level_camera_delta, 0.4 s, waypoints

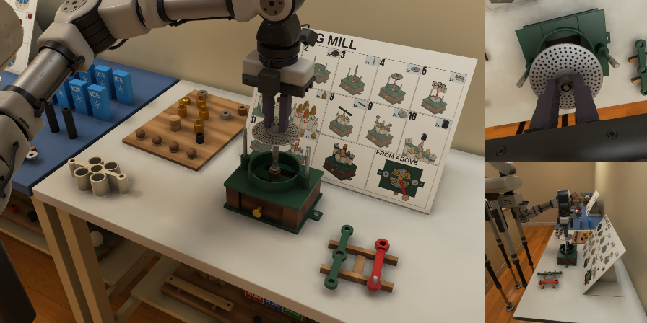R 54 456 726, 1 100 0, 88 0 -47, 17. Base. Camera 645, -1 60 80, 100 1 0

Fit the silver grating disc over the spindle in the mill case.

R500520500500500500483
